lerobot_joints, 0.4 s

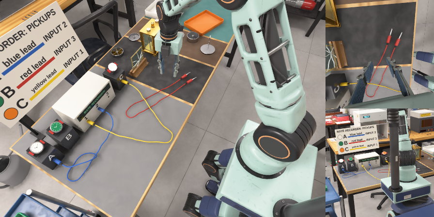R joints 15 31 -16 102 11 48 43, 469 -226 98, 1 0 -100, -98 -19 0, 48. Torso joints 372. Base. Camera 171 332 745, 29 -47 -83, -87 -48 -3
{"j1.pos": 14.6, "j2.pos": 31.3, "j3.pos": -16.3, "j4.pos": 102.3, "j5.pos": 11.3, "j6.pos": 47.7, "j7.pos": 42.5, "grip.pos": 35, "t1.pos": 371.6, "forward.pos": 0.0, "left.pos": 0.0, "turn_left.pos": 0.0}

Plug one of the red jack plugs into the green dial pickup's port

{"j1.pos": 16.4, "j2.pos": 30.5, "j3.pos": -23.7, "j4.pos": 109.1, "j5.pos": 16.7, "j6.pos": 43.5, "j7.pos": 58.5, "grip.pos": 35, "t1.pos": 371.6, "forward.pos": 0.0, "left.pos": 0.0, "turn_left.pos": 0.0}
